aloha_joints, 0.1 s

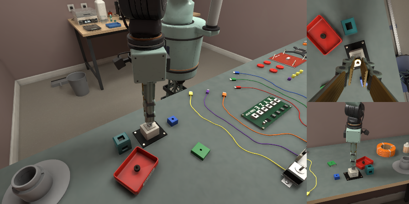R joints -42 43 120 0 17 -113, 519 437 112, 0 0 -100, -42 -91 0, 18. Torso joints 229. Camera 718 767 487, -42 -64 -64, -83 56 -1
[-0.729, 0.743, 2.096, 0.001, 0.302, -1.980, 0.10, 0.229]

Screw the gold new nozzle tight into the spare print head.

[-0.728, 0.744, 2.095, 0.002, 0.303, -1.981, 0.05, 0.229]
